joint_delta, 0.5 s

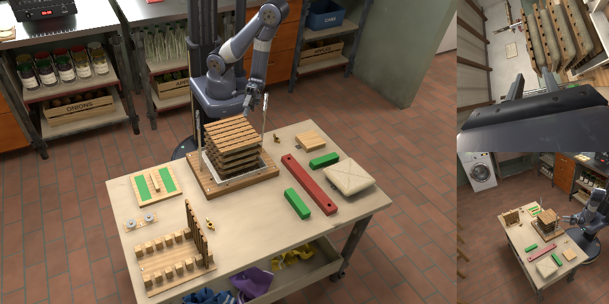R joints -35 46 137 -104 92 92, 386 -32 196, 76 -65 3, 2 -2 -100, 40. Torso joints 413. Base. Camera 1377 -574 1055, -65 30 -70, 41 91 1

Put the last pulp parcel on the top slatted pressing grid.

R479477506521495482500
